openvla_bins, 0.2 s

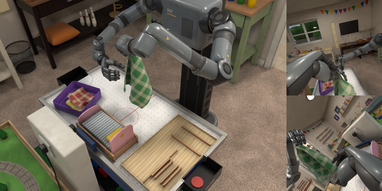R -121 -129 1339, 91 25 -34, -42 65 -64, 37, tips 17 20 124, 26 74 125, 6 74 124, -15 73 121. L -58 -199 1136, 7 23 97, 81 55 -19, 0, tips 14 -41 124, 24 -52 125, 6 -52 125, -13 -48 121. Base. Camera 1070, -4 -72 -69

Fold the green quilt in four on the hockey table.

128 128 128 128 128 128 98 128 128 128 128 128 128 128 128 128 128 128 128 128 128 128 128 128 128 0 128 128 128 128 128 128 128 128 128 128 128 128 128 128 128
